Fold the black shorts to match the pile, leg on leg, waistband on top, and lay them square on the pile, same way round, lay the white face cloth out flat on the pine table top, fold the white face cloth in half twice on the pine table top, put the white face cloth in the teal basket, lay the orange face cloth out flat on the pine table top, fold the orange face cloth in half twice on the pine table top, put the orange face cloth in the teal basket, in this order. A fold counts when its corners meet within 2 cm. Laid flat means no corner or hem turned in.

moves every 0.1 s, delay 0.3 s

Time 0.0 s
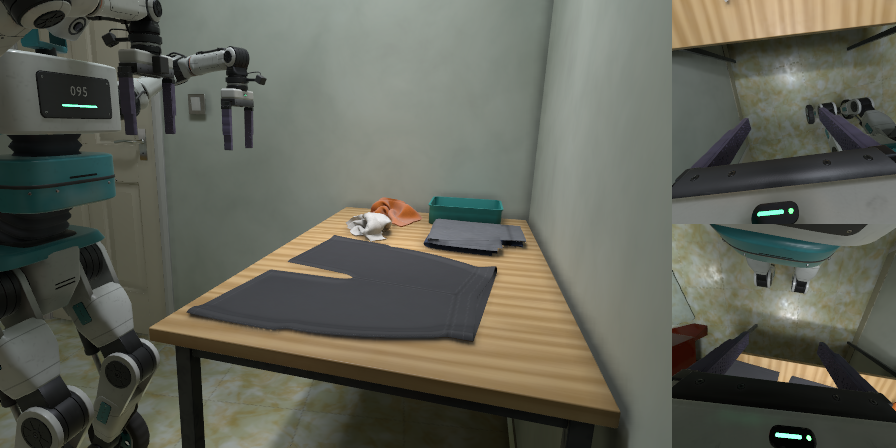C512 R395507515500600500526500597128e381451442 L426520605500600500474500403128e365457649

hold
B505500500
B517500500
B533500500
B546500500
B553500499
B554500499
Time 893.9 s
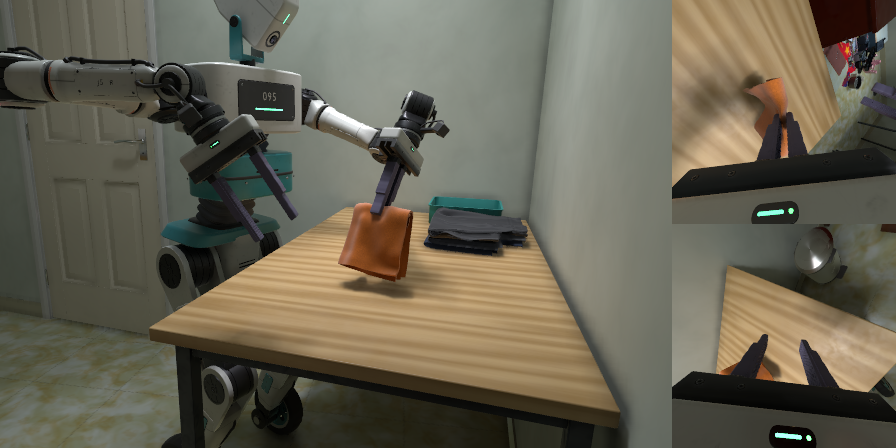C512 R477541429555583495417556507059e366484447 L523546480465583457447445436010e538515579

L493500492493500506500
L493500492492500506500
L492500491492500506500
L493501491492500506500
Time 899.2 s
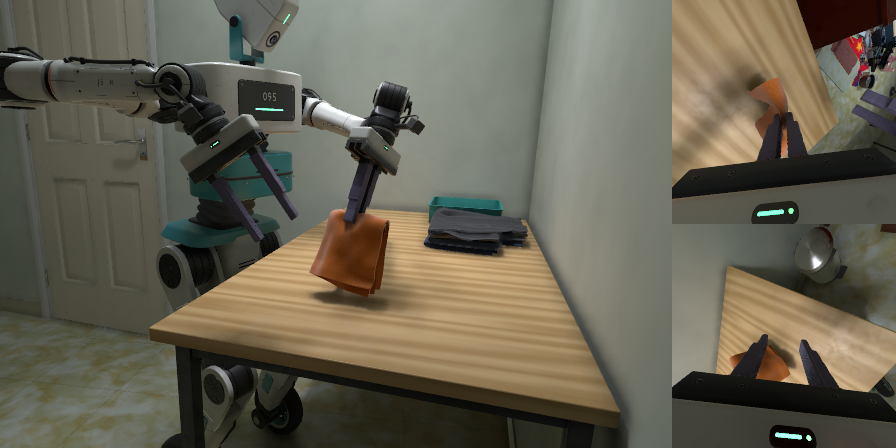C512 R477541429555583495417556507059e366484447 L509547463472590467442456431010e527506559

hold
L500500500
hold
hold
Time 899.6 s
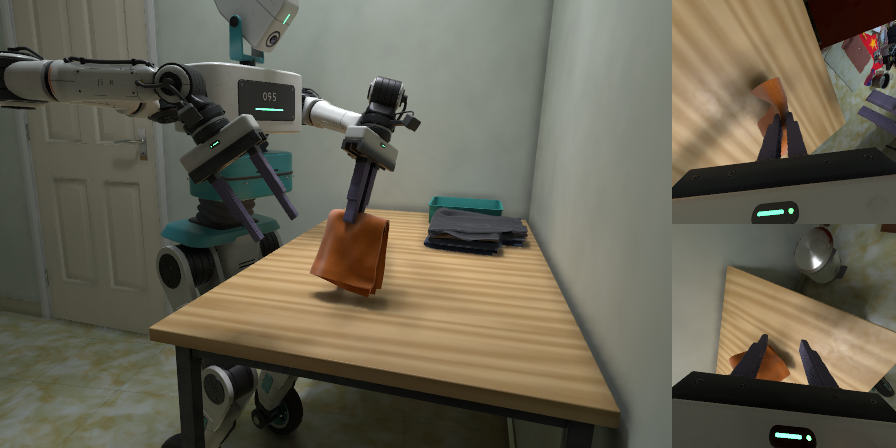C512 R477541429555583495417556507059e366484447 L509547463476593471440462429010e525503556

hold
hold
hold
hold
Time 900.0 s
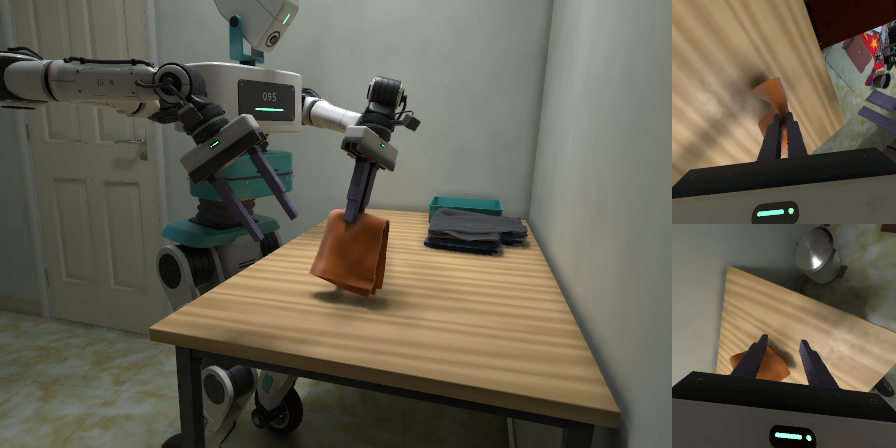C512 R477541429555583495417556507059e366484447 L509547463476593471440462429010e525503556

hold
hold
L501501501
L502502502
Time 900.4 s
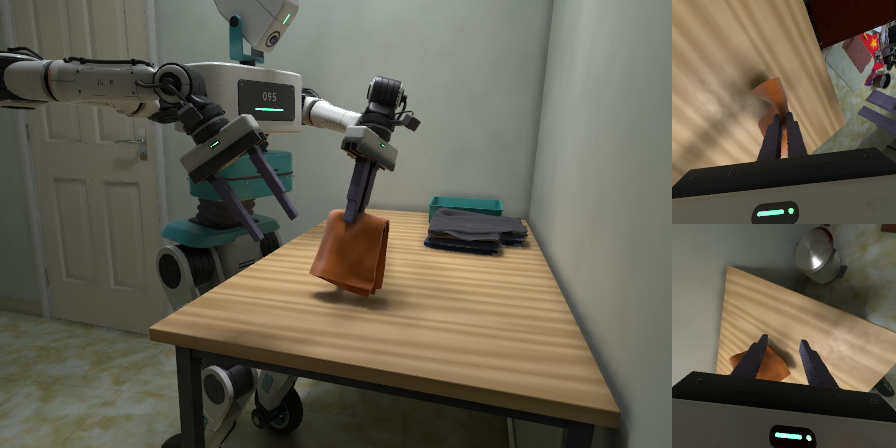C512 R477541429555583495417556507059e366484447 L509547463476593471440462429010e525503556

L503504504
L504505505
L505505506501500500500
L505505507
L506506508
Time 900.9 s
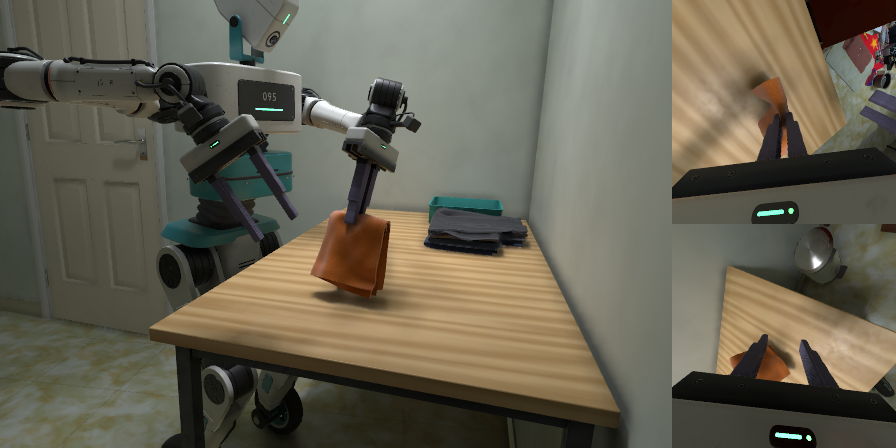C512 R477541429555583495417556507059e366484447 L510548464476593471440462429010e526504557

L507506508500500500500
L507505508
L507503508499500501500
L506503509
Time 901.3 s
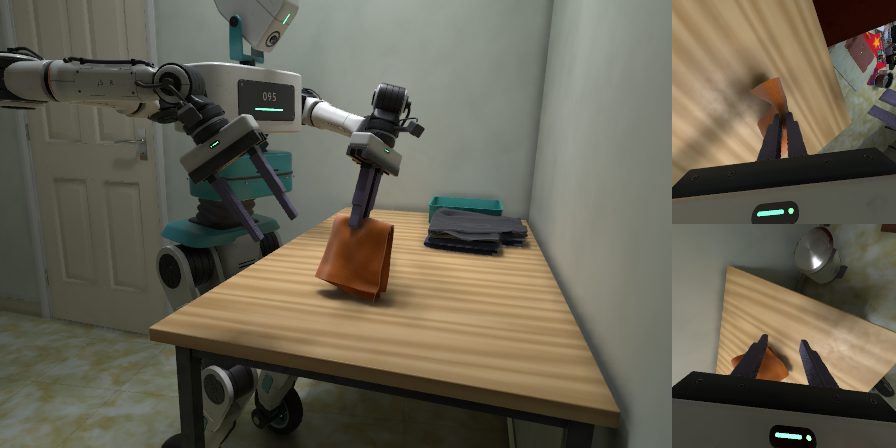C512 R477541429555583495417556507059e366484447 L512550467476593471440463429010e528506559

L507504509
L507503508500500501500
L507503508499500501500
L507504509
